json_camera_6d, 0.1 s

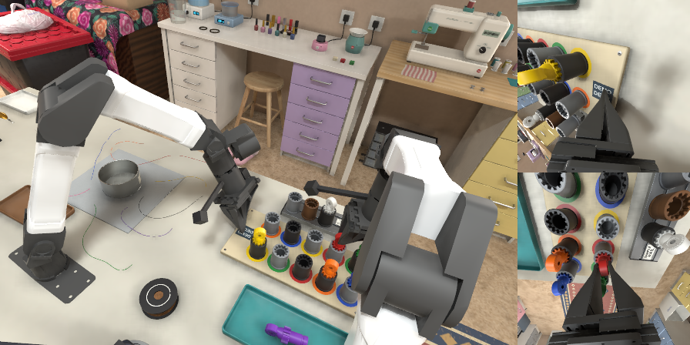R 177 138 663, -8 74 67, 14 -66 74, 17. L -41 133 739, 41 81 42, -76 4 65, 0. Camera 620, 8 -74 -66
{"right": {"position": [0.177, 0.138, 0.663], "rotation": [-0.987, -0.150, 0.049, 0.137, -0.660, 0.738], "gripper": 0.017}, "left": {"position": [-0.041, 0.133, 0.739], "rotation": [-0.507, 0.589, -0.630, -0.758, 0.044, 0.651], "gripper": 0.000}}

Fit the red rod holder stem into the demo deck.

{"right": {"position": [0.177, 0.138, 0.663], "rotation": [-0.988, -0.150, 0.047, 0.135, -0.655, 0.743], "gripper": 0.007}, "left": {"position": [-0.041, 0.133, 0.738], "rotation": [-0.507, 0.588, -0.630, -0.758, 0.043, 0.651], "gripper": 0.000}}
